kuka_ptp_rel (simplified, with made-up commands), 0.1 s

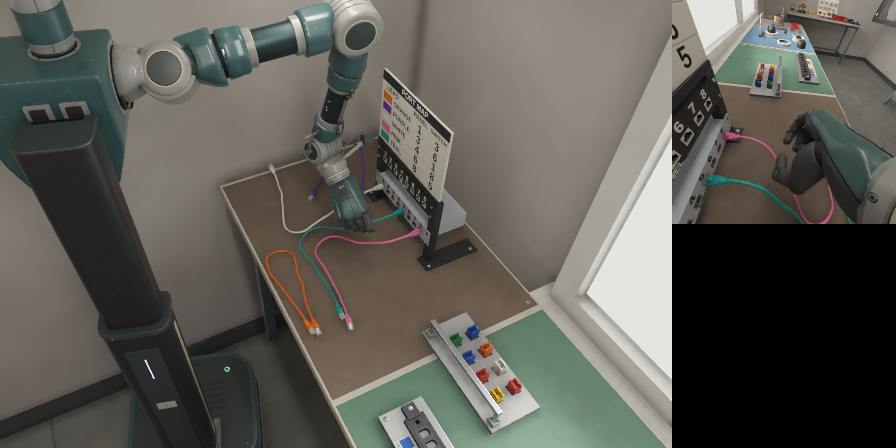R joints -40 103 -40 112 -115 57 50, 49 -550 939, -1 -46 -89, -100 3 0, 8, tips 18 30 107, 18 63 107, 6 44 74, -10 41 65, -21 40 59. Torso joints 880. Base. Camera -835 -306 1908, 67 -12 -73, -18 -98 0

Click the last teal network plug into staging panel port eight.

PTP_REL {A1 0.56, A2 0.36, A3 -1.02, A4 0.68, A5 2.68, A6 -1.12, A7 1.78}
SET_little({little_x 0.3, little_y -1.1, little_z 0.4})
